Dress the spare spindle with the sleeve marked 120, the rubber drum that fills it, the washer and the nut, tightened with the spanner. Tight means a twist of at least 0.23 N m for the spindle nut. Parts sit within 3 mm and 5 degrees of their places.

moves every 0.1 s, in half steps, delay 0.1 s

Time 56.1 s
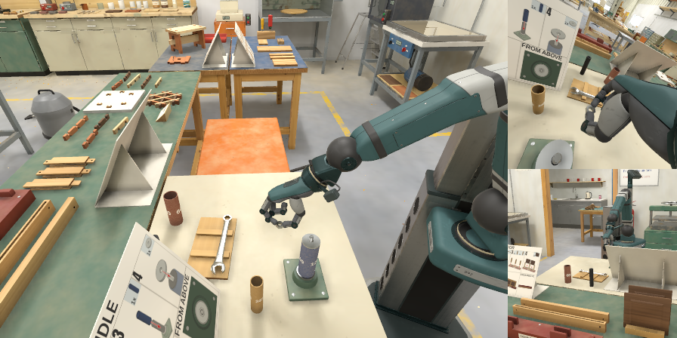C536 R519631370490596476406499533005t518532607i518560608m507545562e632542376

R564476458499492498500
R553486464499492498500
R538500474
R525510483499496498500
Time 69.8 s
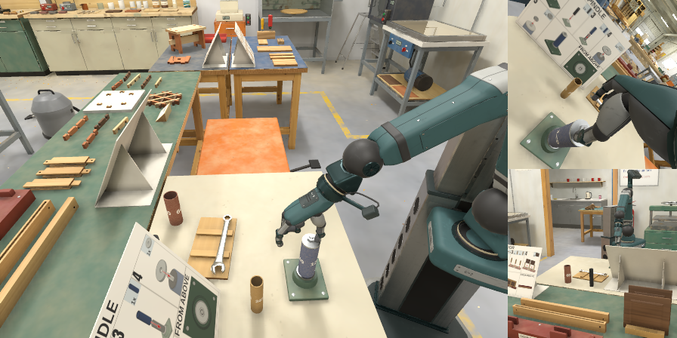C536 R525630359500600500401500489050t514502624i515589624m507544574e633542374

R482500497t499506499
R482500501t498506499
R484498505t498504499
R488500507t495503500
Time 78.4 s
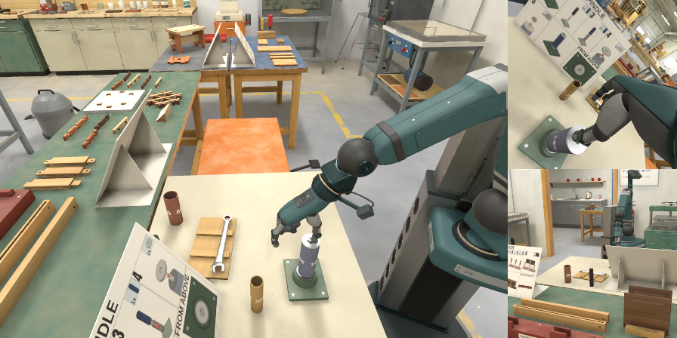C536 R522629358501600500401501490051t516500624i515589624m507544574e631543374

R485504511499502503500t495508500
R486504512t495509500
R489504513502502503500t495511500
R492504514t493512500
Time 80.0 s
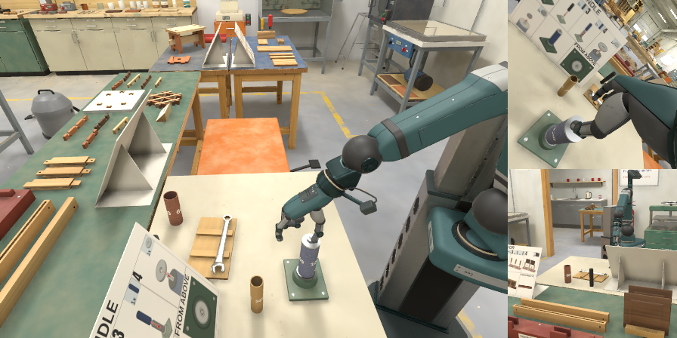C536 R525629362500600500400500492040t526512623i515589624m507544574e634542375

R495506484t492493500
R492506486500496500500t494493500
R491504489t494493500
R489504493t494495500
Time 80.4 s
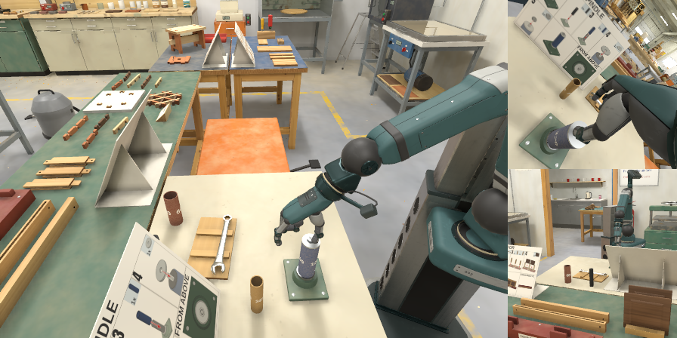C536 R524629359500600500401500490046t518506623i515589624m507544574e633542374

R489504497501498502500t495496500
R487504501
R486504504t497500500
R486504508500502500500t496503500
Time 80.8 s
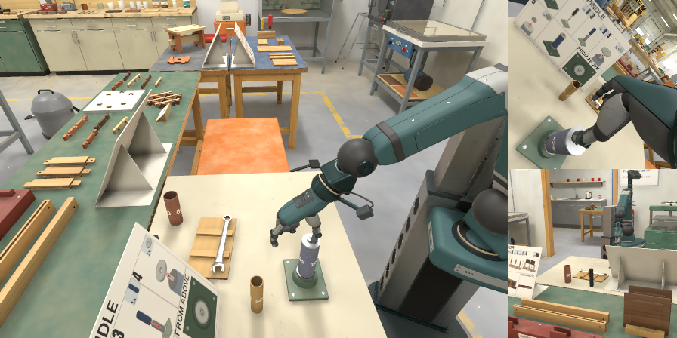C536 R522629358500600500401500489053t517499623i515589624m507544574e631543374

R488504511t495505500
R489504513499502503500t495507501
R492504514499502503500t491509501
R495504515501502502500t488512501
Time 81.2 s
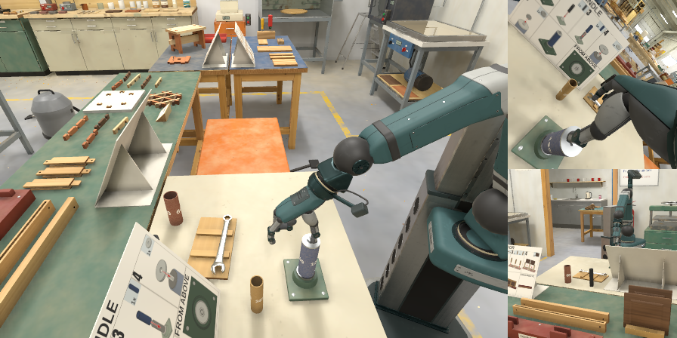C536 R520629361501600500400501492056t524496623i515589624m507544574e630543374

R499504514t486513501
R502504515501500502500t485514501
R504506511501500502500t483514501
R507506508t482514500
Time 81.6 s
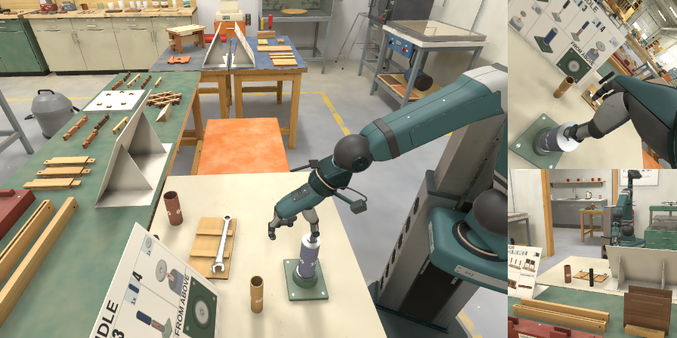C536 R521629363501600499400501495052t532499623i515589624m507544574e630543375

R509506504
R510506501
R510504497
R509504492501494502500t480505501
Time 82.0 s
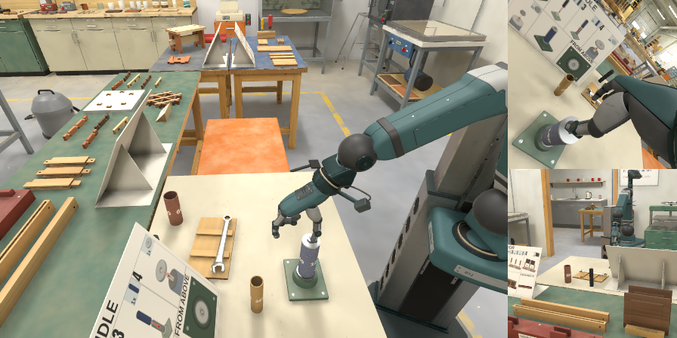C536 R524629364501600499400501495044t534507623i515589624m507544574e633542375

R508504486501492502500t481502501
R507506484503492501500t482500500
R503506485503492501500t484497500
R500506484501494502500t486494500
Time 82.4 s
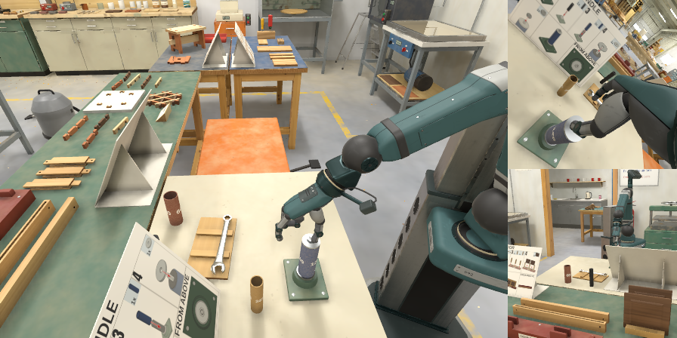C536 R525629362500600500400500492041t522510623i515589624m507544574e634542375

R494506482501494502500t491494500
R494506485t494495500
R490506487t494496500
R488506491
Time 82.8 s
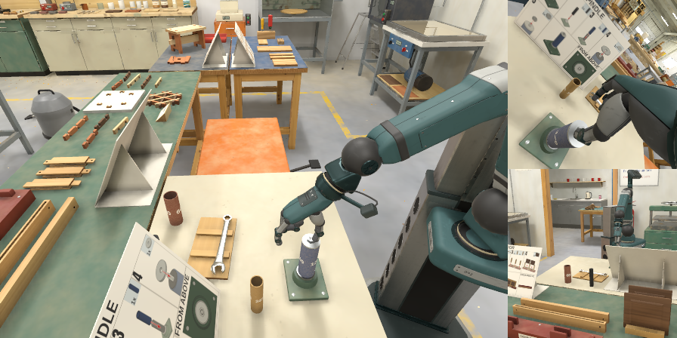C536 R524629359500600500401500490048t514503623i515589624m507544574e633542374

R485506495t497499500
R484506500t498501500
R484506505t498504500
R483506507t497506500
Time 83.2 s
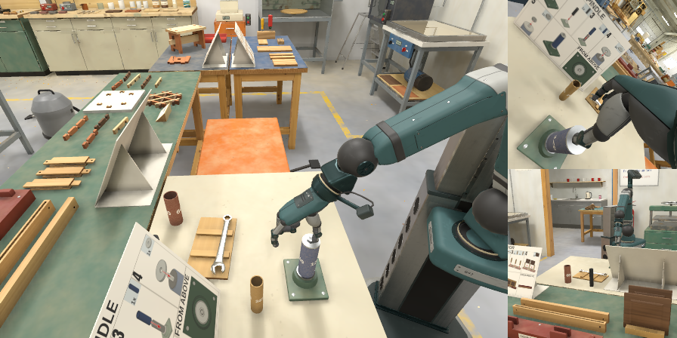C536 R522629359501600500401501489054t515497623i515589624m507544574e631543374

R484506509499502503500t496509500
R486506512499502503500t497511500
R489506513501502502500t495512500
R492504514499502503500t493513500
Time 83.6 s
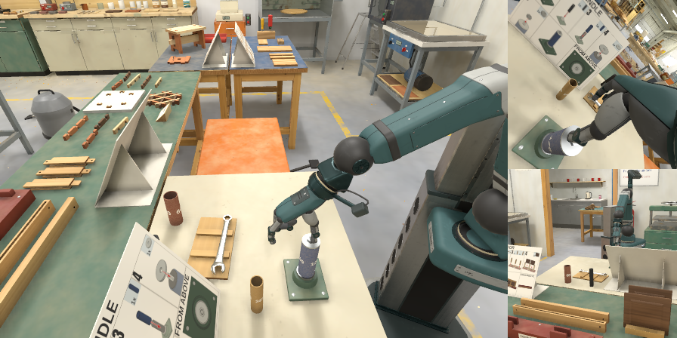C536 R521629361501600500400501492055t524497624i515589624m507544574e630543374

R495504515t491514500
R499504514502500503500t490515500
R499506510t487515500
R496504505501498502500t485514500
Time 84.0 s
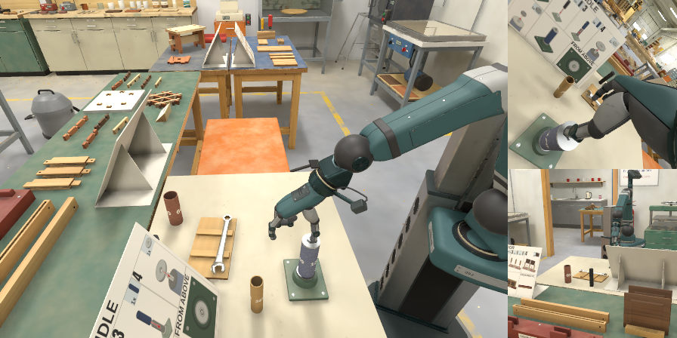C536 R522629363500600500400500494051t533500623i515589624m507544574e631543375

R494504501t484514500
hold
hold
R497504502t484513500
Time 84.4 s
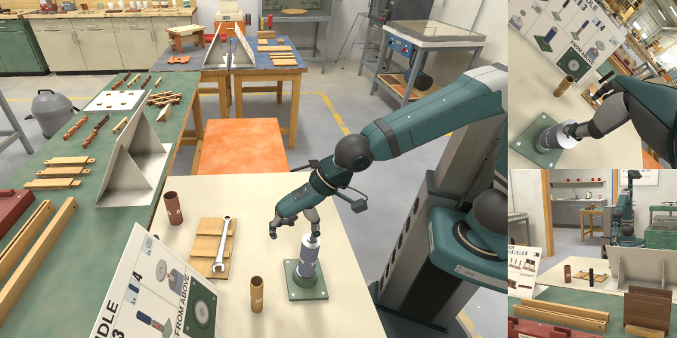C536 R522629364501600500400501494050t534501623i515589624m507544574e631543375

R502504503
R505504504
R507504500t484511501
R508504498t484509501
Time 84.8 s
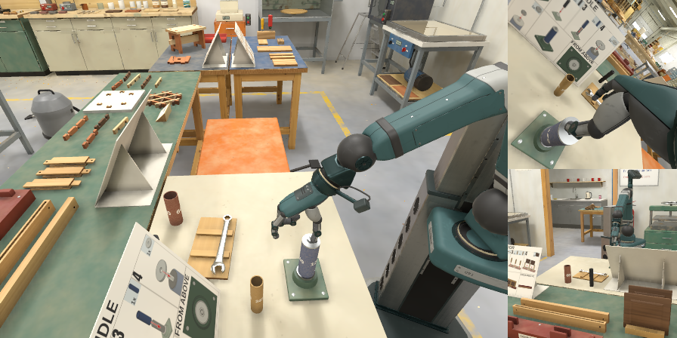C536 R523629364501600500400501495045t535506622i515589624m507544574e632542375

R508504493501496502500t484507501
R511504491t485504501
R514504492501496502500t486501501
R515498494t488497501
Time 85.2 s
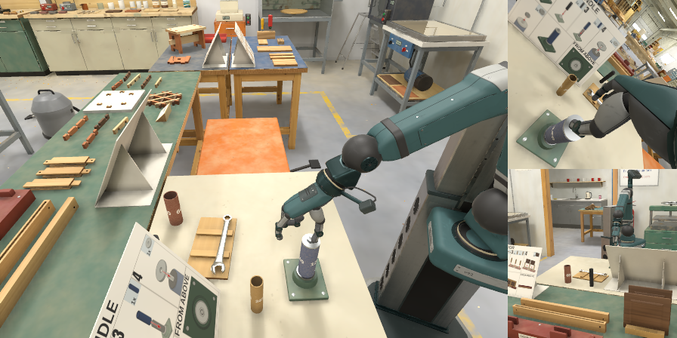C536 R525629363500600499400500494039t528513623i515589624m507544574e634542375

R512490493503496501500t492496500
R513482495t494497500
R520478498t496496500
R525482499500500500500t498496500
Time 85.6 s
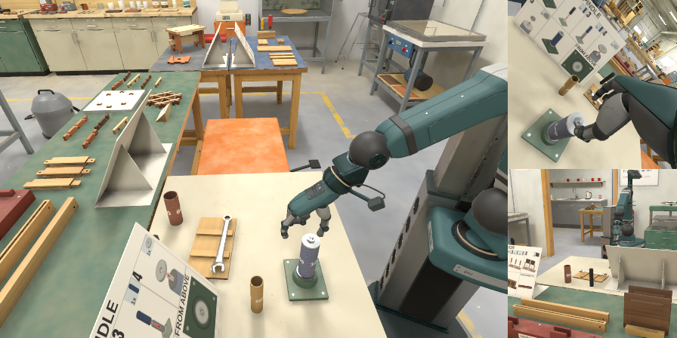C536 R529626362499600500400499492043t516508623i515589624m507544574e640541375

R525490499t500496500
R517498502t500497500
R507500500
hold
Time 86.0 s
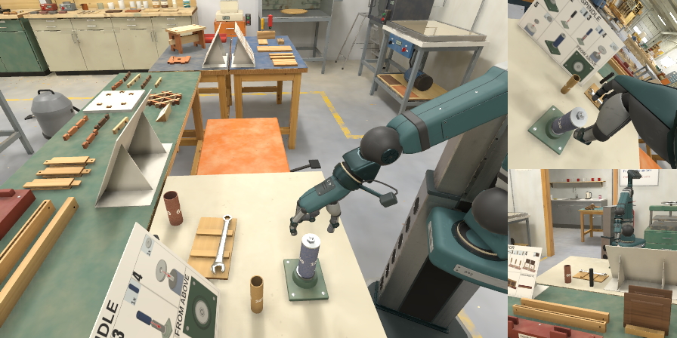C536 R533624362499600500400499492047t515505623i515589624m507544574e644541375

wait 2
Rt500499500i500501500m500500502
Rt500495501i502506501m499501516
Rt500489501i504512501m498516537
Rt500487500i505511501m498548547
Rt500489499i504509499m499558534
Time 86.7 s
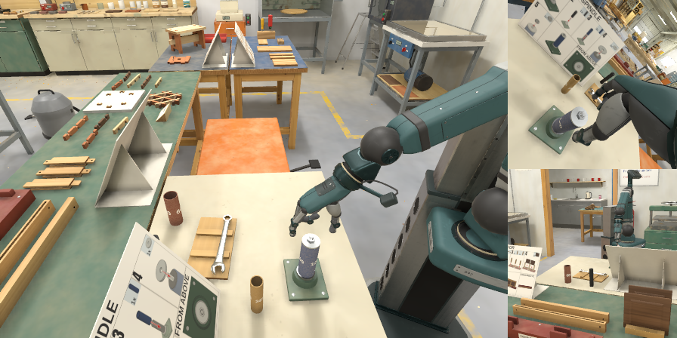C536 R533625362500600500400500491063t515496625i518599625m505550601e644541375

Rm500540514
Ri501503499m500522501
Rm500510500
Rm500507500
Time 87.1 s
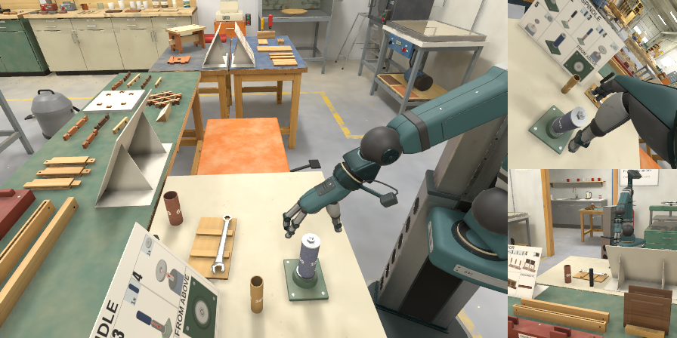C536 R533625362500600500400500491096t515488623i521605624m504602626e644541375

hold
hold
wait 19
R478492510500502500500t500514501i500486501m500490499
R455488522501506502500t500516501i500484501m500488499
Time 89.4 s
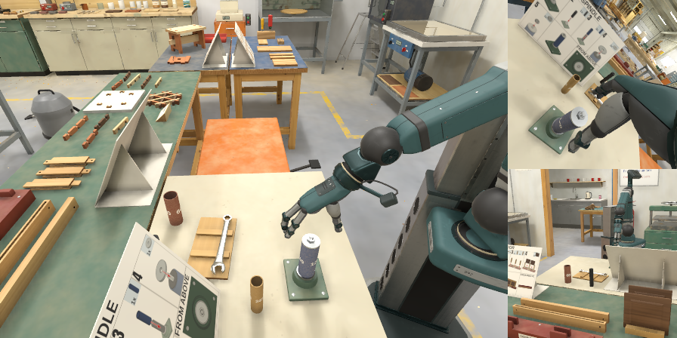C536 R533625362500600500400500491096t515488623i521606624m504606626e644541375

R435510531501508502500t500515501i500486501m500489500
R421534539501508502500t500512500i500488500m500487500
R416548542499510503500t500513500i500488500m500487500
R416554542499510503500t500513500i500489500m500488500
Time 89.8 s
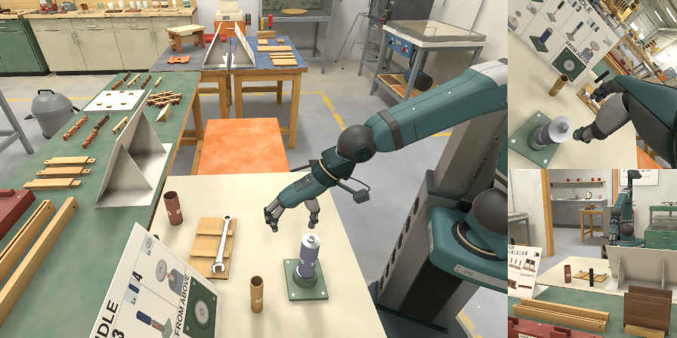C536 R517628369499600500400499497065t515507625i521585626m504590625e626544376

R416556542500508504500t500511500i500488500m500488500
R417558544500508504500t500509500i500488500m500488500
R418558543500506504500t500509500i500494500m500488500
R418558543500506504500t500502500i500496500m500495500
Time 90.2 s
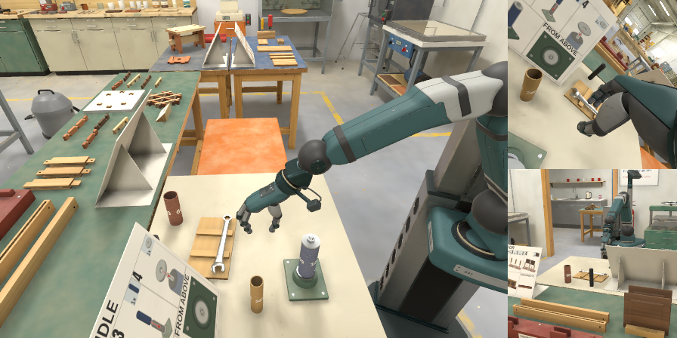C536 R501639377498600500400498503040t515519625i521572626m504576625e612550377

R421558539500506504500t500503500m500496500
R429556537500504504500i500497500m500499500
R442552531500504504500t500506499i500495499m500498500
R454546524t500502500i500498500
